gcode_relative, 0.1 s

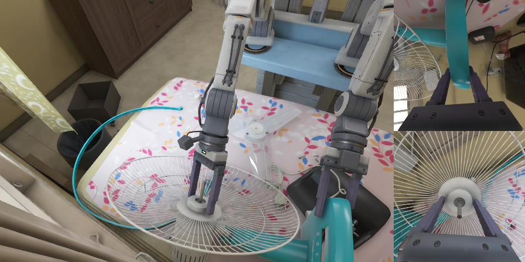R 968 -40 868, 71 12 -69, -27 -86 -43, 72. L 871 228 907, 90 15 -40, -17 99 -2, 39. Camera 1110 114 1434, -45 -39 -80, -52 85 -12

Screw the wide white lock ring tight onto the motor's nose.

T1 G91 G1 X0.0 Y0.3 Z-0.2 A-0.3 B-0.2 C0.5 S71.5
T2 G91 G1 X0.0 Y0.0 Z0.0 A0.0 B0.0 C0.0 S31.6
